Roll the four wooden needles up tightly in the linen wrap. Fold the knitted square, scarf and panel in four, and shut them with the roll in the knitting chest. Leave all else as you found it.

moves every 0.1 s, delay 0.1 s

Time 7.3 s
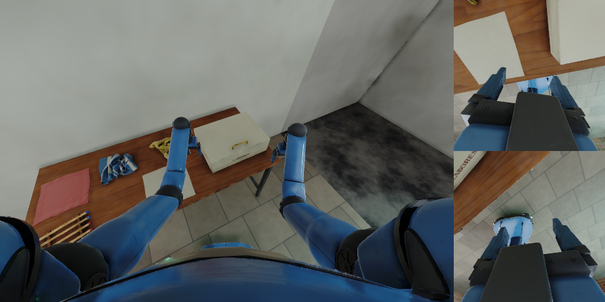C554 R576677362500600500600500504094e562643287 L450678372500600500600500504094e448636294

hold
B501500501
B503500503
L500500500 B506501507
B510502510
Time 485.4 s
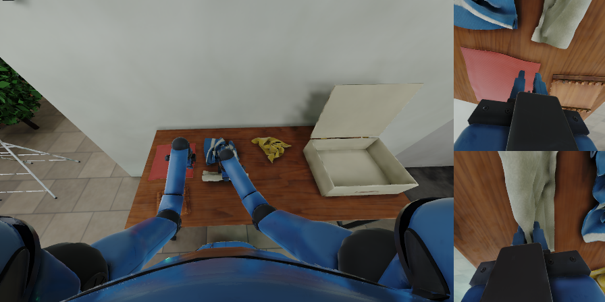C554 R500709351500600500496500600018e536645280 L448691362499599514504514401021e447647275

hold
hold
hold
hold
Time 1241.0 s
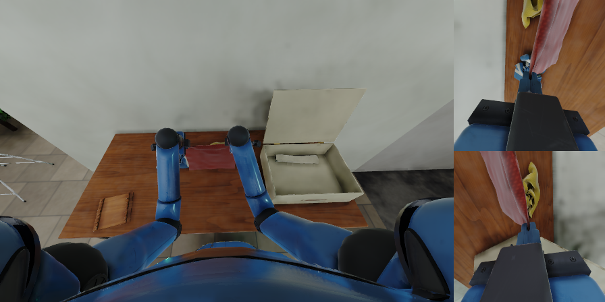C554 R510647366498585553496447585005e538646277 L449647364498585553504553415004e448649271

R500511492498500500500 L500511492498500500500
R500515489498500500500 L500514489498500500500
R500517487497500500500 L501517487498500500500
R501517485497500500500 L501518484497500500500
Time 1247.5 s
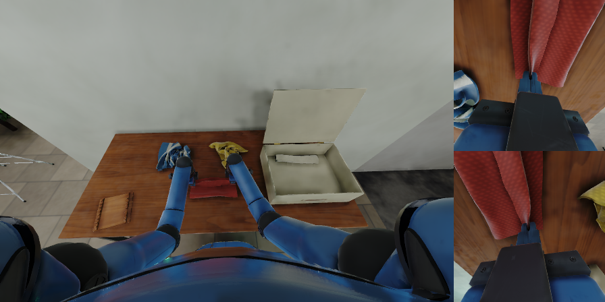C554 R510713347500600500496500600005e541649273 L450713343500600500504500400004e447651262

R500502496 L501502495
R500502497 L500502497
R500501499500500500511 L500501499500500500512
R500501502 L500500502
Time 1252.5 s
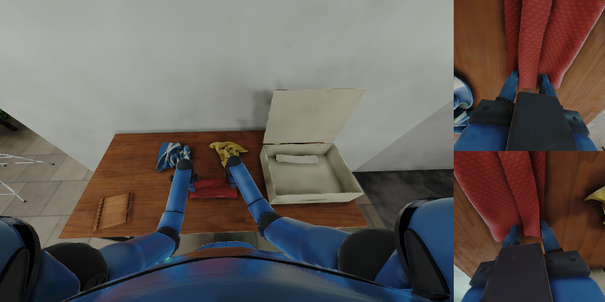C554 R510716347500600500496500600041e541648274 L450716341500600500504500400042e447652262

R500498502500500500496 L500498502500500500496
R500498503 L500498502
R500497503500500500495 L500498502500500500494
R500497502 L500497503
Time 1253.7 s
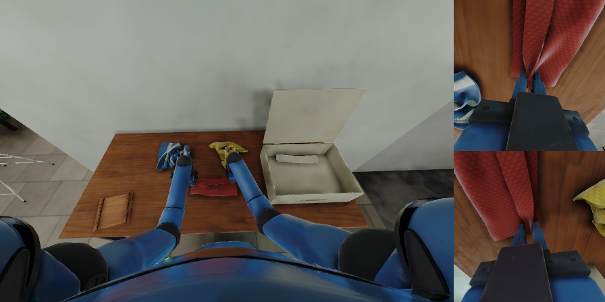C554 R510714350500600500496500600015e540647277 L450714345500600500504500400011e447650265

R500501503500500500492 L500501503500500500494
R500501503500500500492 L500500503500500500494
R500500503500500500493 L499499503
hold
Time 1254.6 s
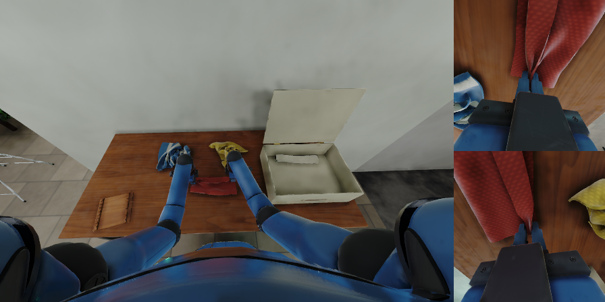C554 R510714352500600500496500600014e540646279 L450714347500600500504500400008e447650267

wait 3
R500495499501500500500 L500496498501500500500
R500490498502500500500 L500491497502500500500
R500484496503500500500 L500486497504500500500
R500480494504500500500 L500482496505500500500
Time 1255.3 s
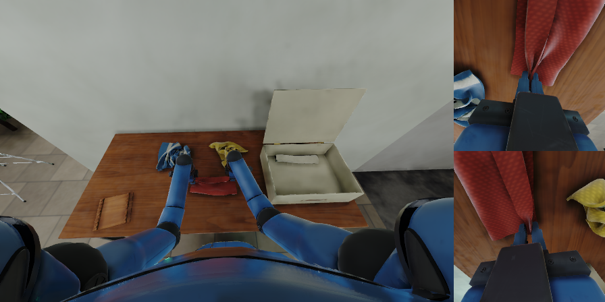C554 R509710351500600503496497600014e541647276 L450710346500600503504503400008e447651264

R501477494505500500500 L501479494505500500500
R501475493505500500500 L501477494505500500500
R500474493505500500500 L500476494506500501500
R500474494505500500500 L500477494506500501500
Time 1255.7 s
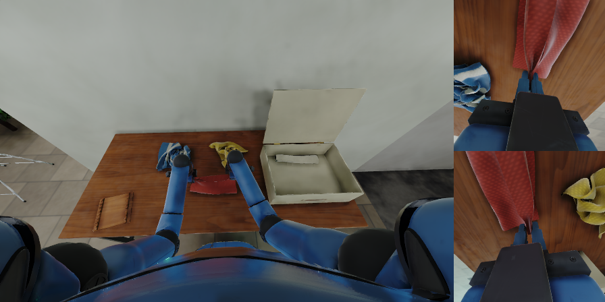C554 R510699348500599511496489599014e543650270 L450700343500599511504511401008e447653257

R501475493505500500500 L500477493506500500500
R501475491505500501500 L500478491505501500500
R500476489505500501500 L501478490505501500500
R500476488505500500500 L501479489506500500500
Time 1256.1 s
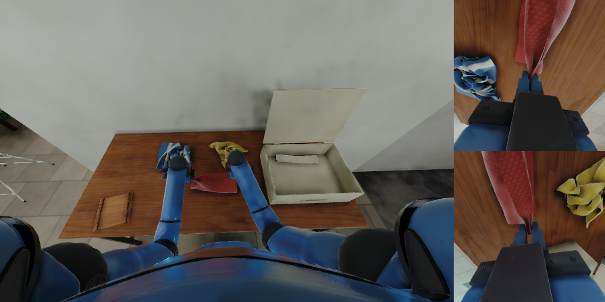C554 R510688345499598519496481598014e544652264 L450691340500598520504520402008e447654251

R500478486505500500500 L500480487506500500500
R501478486505500500500 L500480487506500501500
R501479485505500500500 L501480487505500501500
R500478485506500500500 L501480486505500500500
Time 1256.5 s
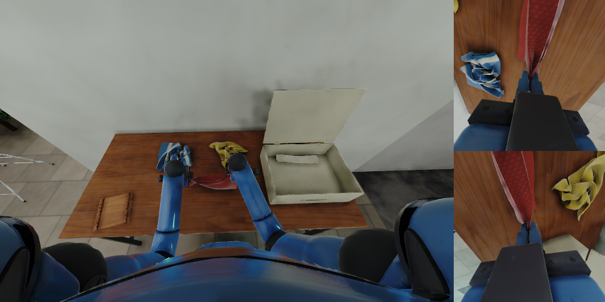C554 R510678338499596527496473596007e546653258 L450682334499596528504528404008e447654243

R501478485506501500500 L500480486506500500500
R501478484505500500500 L500481486506500500500
R500479484505500500500 L501481487506500500500
R500479485506500500500 L501480487506500500500
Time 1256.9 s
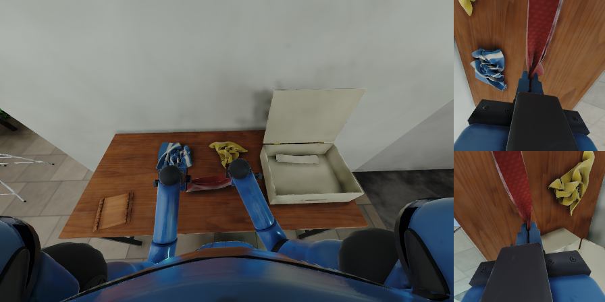C554 R510668331499594535496465593007e549654253 L450673328499593536504536407008e446654236

R501478486506500500500 L500480487505500500500
R501479485505500500500 L500480487505500500500
R500480486505500500500 L501481488505500500500
R500482488505500500500 L501484489505500501500
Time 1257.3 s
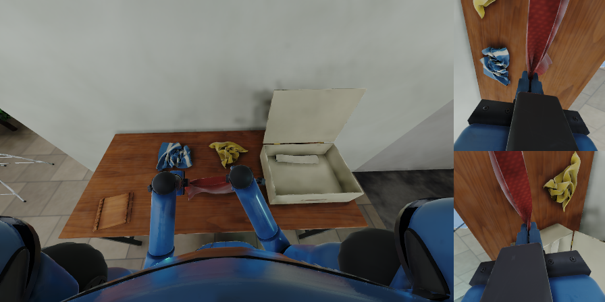C554 R511659325498590543496457590007e550654249 L451664322499590543504543410008e446654229

R501486491503500500500 L500488491504500501500
R500490493502500500500 L500491494502500500500
R500495497 L500495498
L500498500501500500500
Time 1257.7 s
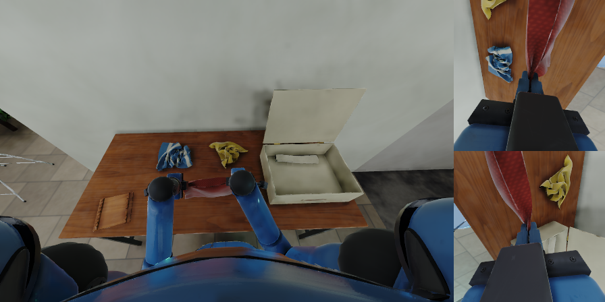C554 R511655322498588547496453588007e551654248 L451660319498589546504546411008e445654227

L500500500
hold
hold
hold
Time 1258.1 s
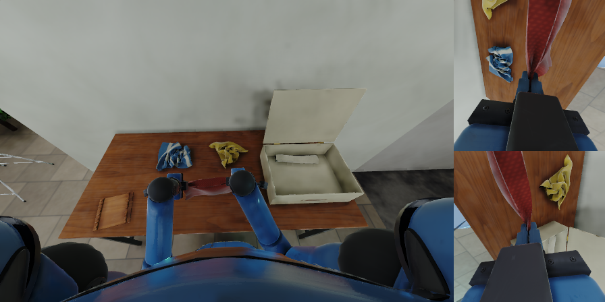C554 R511655322498589546496454588007e551654248 L451660319498588547504547412008e445653226

hold
hold
hold
hold
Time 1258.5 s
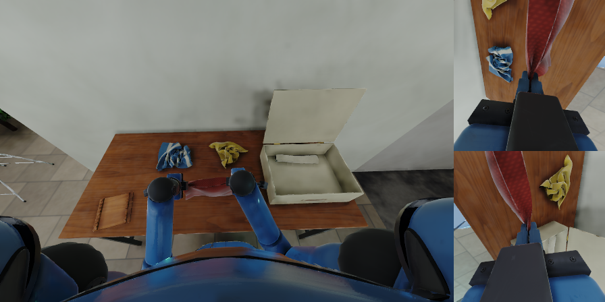C554 R511655322498589546496454589007e551654248 L451660319498588547504547412008e445653226

hold
R500500499501500500500
hold
hold
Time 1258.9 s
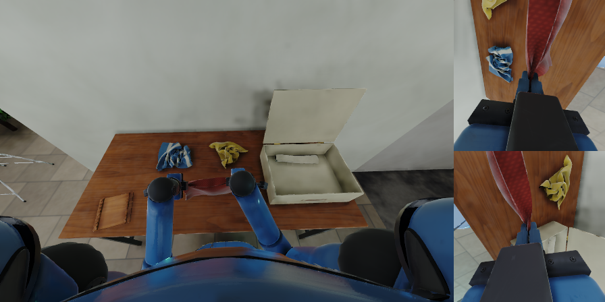C554 R511655322498588547496453588007e551654248 L451660319498588547504547412008e445653226

R500499500
hold
hold
hold
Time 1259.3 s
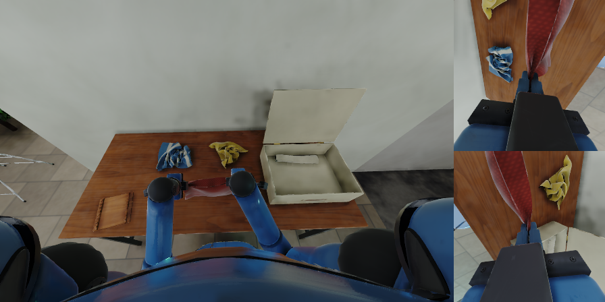C554 R511655322498588547496453588007e551654247 L451660319498588547504547412008e445653226

hold
hold
hold
hold
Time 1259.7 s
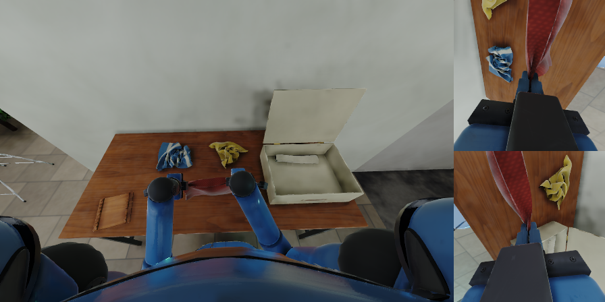C554 R511655322498588547496453588007e551654248 L451660319498588547504547412008e445653226

hold
hold
hold
hold
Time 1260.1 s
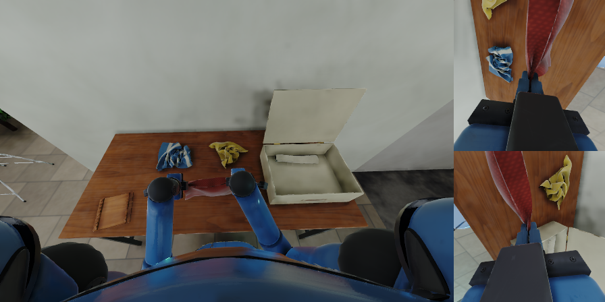C554 R511655322498588547496453588007e551654248 L451660319498588547504547412008e445653226

hold
hold
hold
hold
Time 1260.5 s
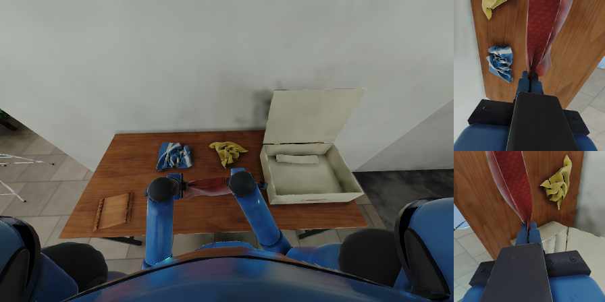C554 R511655322498588547496453588007e551654248 L451660319498588547504547412008e445653226

hold
hold
hold
hold
hold
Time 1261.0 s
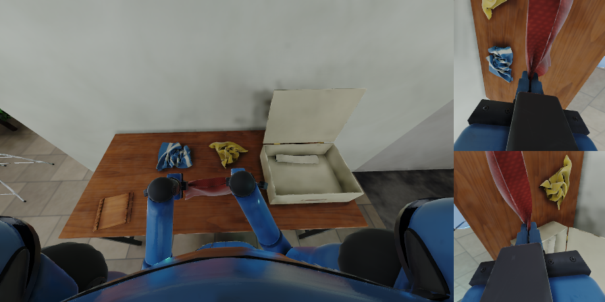C554 R511655322498588547496453588007e551654248 L451660319498588547504547412008e445653226

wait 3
R500499505 L500500505
R500499510 L500501510
R500498515 L499502515499500500500
R499497519 L499503519
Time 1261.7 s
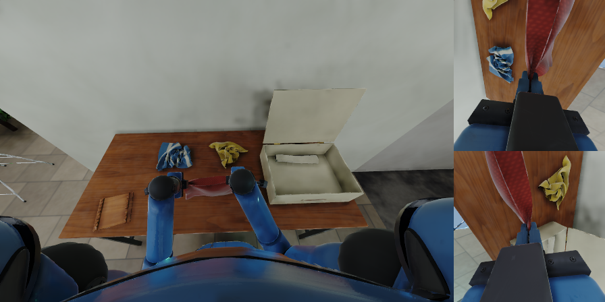C554 R511654325498588547496453588007e549654250 L451661322498588547504547412008e446654231

R499497523501500500500 L499504524499500500500
R499497525 L499504526499500500500
R499496526501500500500 L499503526499500500500
R499495526 L499503525499500500500
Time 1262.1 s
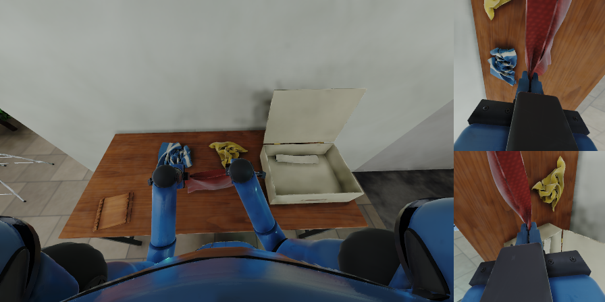C554 R510653335498588547496453588007e545653258 L450663333498590544504544410008e447654242

R500496526501500500500 L499504525499500500500
R499496525 L499504526499500500500
R499496525501500500500 L499504526499500500500
R499496526502500500500 L499504525499500500500
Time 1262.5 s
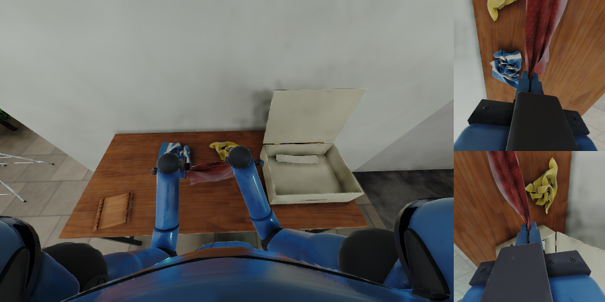C554 R510652345498588548496452588007e542651264 L450664343498591542504542409008e447654250

R500496526 L499504525498500500500
R500496525 L499503525
R500496523 L499503523499500500500
R499497520501500500500 L499503520499500500500
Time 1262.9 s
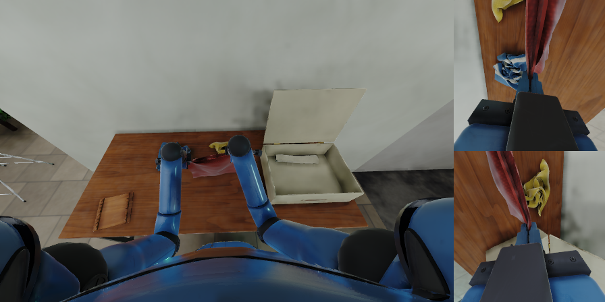C554 R509650358498587549496451587007e539648274 L449666355499592540504540408008e447651263

R500497516 L499503516499500500500
R500498511 L499503510499500500500
R501504501 L499506501498500500500
R501510493499500500500 L499511493497500500500
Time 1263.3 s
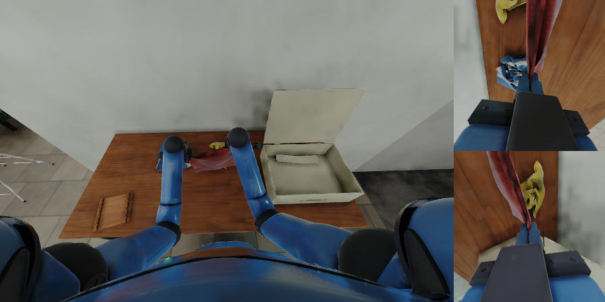C554 R509650364498587549496450587007e538647277 L449668361499592538504538408008e447650268

R501516488497500500500 L499517488496500501500
R501520486496501500500 L500521485495499501500
R501522483496501500500 L500523482495499500500
R502521480496500499500 L500523480495500500500
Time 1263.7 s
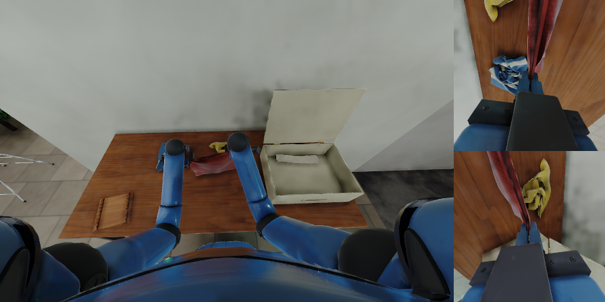C554 R509657359498589545497455589007e540649272 L449675357499595532504532405008e447651263

R502520478495500499500 L500521479494500500500
R502520478495500500500 L500521478494500500500
R501520478495500500500 L500521477495500500500
R501520478495500500500 L500521477495500500500
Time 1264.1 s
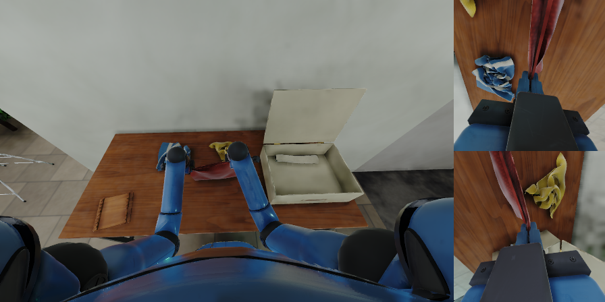C554 R510667351498592539496461592007e543651265 L450685348500597525504525403008e447653256

R502520479495500499500 L500520478494500501500
R502520479495500499500 L500520479494500501500
R502520478495500500500 L500521478494500500500
R501520478495501500500 L500521478494500500500
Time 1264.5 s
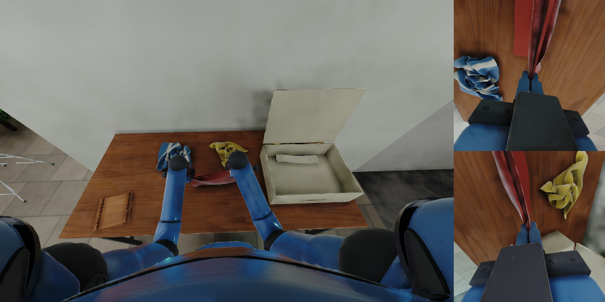C554 R510675342498595532496468595007e546653258 L450693339500598518504518402008e447654250

R501520478494501499500 L500521478494500500500
R502520478494500499500 L500521478493500500500
R502520478495500500500 L500521478493500500500
R502520478495500500500 L501520478494500500500
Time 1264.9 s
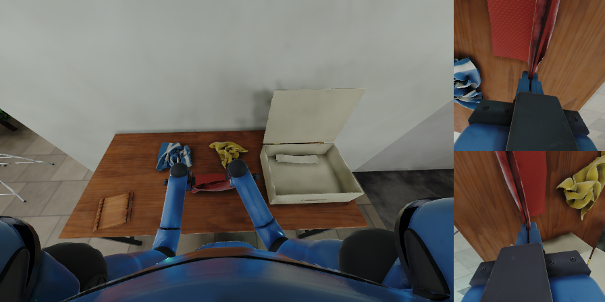C554 R510684333499597525496475597007e549654252 L450702330500600509504509400008e447654245

R502520478495500500500 L501519480494500500500
R502520478495500499500 L500518482494500500500
R501520478494500499500 L500517484
R501520478494500500500 L500516486
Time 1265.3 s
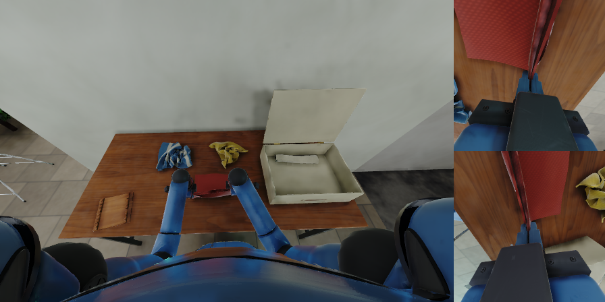C554 R511693324499598518496482598007e552654247 L451711323501600501504501400008e447654242

R501520478494500500500 L500512488
R501520479494500500500 L500508489
R501520479494500500500 L500504493
R502520479494500499500 L500502497
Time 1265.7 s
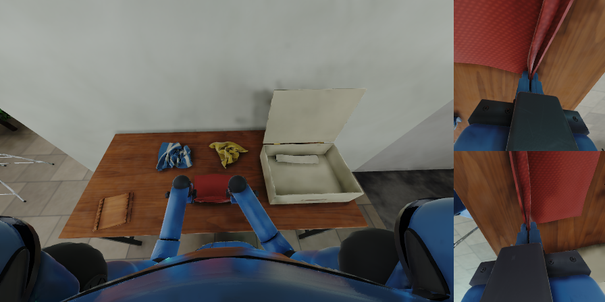C554 R511701316499599510496490599007e554654244 L451715318501600501504501400008e446654238

R501519481
R500518483500500500500
R501517485
R501515488 L500501498
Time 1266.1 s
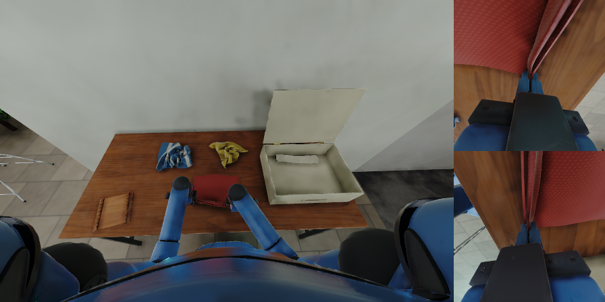C554 R511710307500600506496494600007e558654238 L451715318501600501504501400008e446654237

R501511490499500500500
R501509491
R501505493
R501501495
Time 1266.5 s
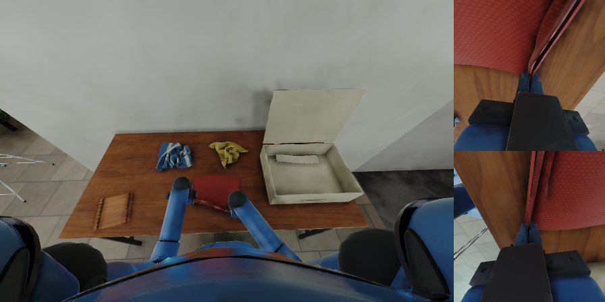C554 R511715303500600505496494600007e560654236 L451715318501600501504501400008e446654237

hold
hold
hold
R502499500 L499500500501499501500
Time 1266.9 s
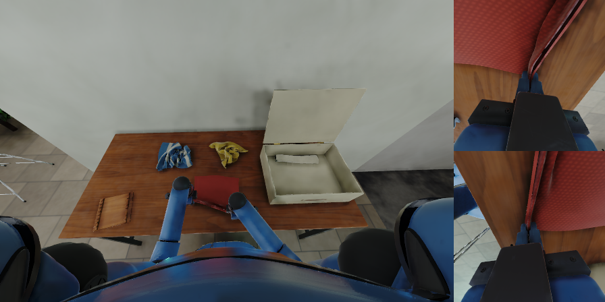C554 R511715302499600506496494600007e561654236 L451715318501600501504501400008e446654237

R502497500499500500509 L499498499502499501508
R501497497 L500498497502500500500
R502498495500500499523 L500498496501500500522
R502499493 L499499494
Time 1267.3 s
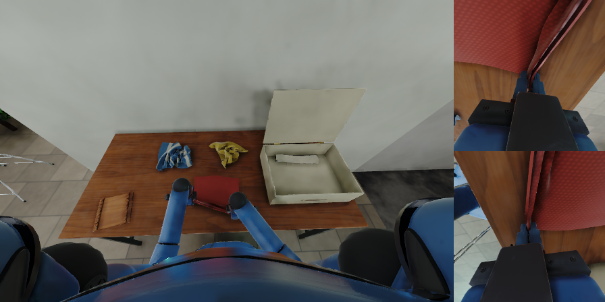C554 R512714301499600505496495600007e561654235 L451714317500600504504504400028e446654235

R500499493500500500539 L500499492500500500519
R500499492 L500499492
R500500491500500500526 L501500492500500500518
R500500491 L501500491
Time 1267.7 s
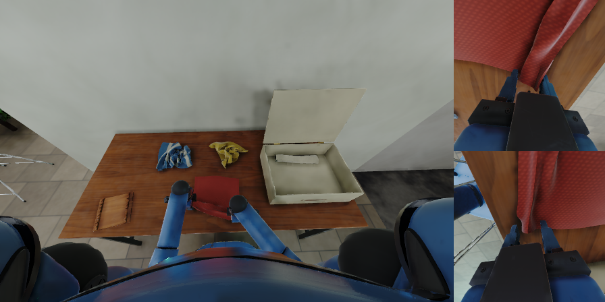C554 R512714298499600505496495600053e563653234 L451714314500600504504504400053e446654232

R500500491500500500514 L500500490500500500513
R500500492 L500500492
R501500493 L500500493
hold
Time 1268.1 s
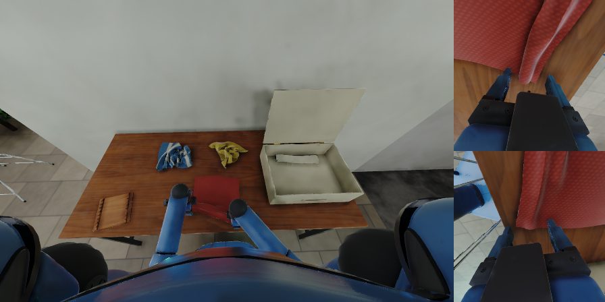C554 R512714294500600506496494600074e566653231 L451714310500600504504504400074e446654228

R500499499 L500499499
R499497500 L501497500
R499495500 L500495500
R500492500 L500492500
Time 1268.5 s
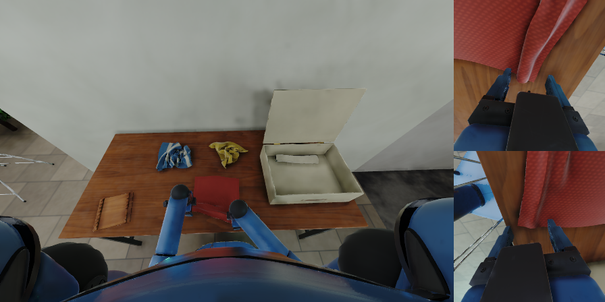C554 R512713294500600505496495600074e566653231 L451713309500600504504504400074e446654227

R500489500 L500489500
R500487500 L500487500
R500486500 L500486500
R500487500 L500486500
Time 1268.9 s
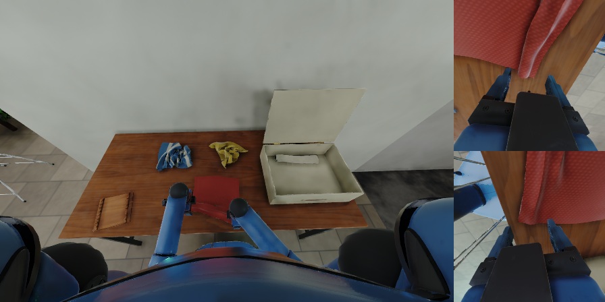C554 R512708294499600506496494600074e566653231 L451708309500600504504504400074e446654227

R500488500 L500488500
R500491500 L500491500
R500494500 L500495500
R500497500 L500497500
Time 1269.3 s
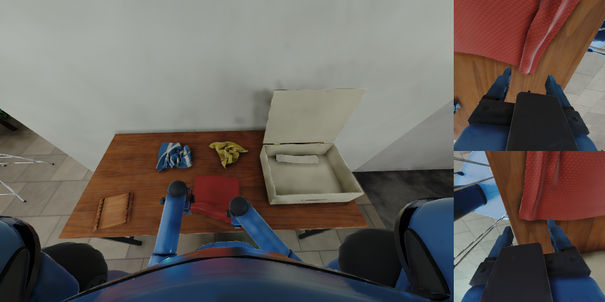C554 R512704294500600505496495600074e565653231 L451704309500600504504504400074e446654228

hold
hold
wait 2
R500500504499500500497 L500502499499500500491
R501499508499501500494 L500503498499500500472
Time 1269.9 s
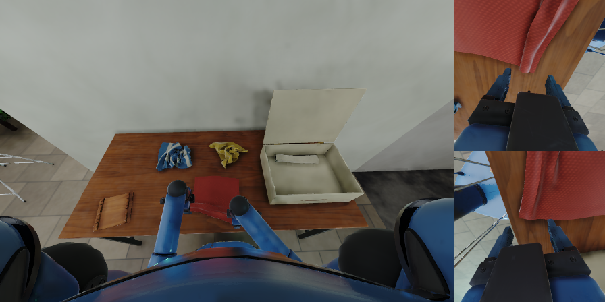C554 R512703294500600505496495600074e565653232 L451704309500600504504504400074e446654228

R501499513499502500500 L499505497
R501499517499502500489 L499506495499500500460
R501498520499502500500 L499507494498500500467
R501498522499503500495 L498509494498500500467
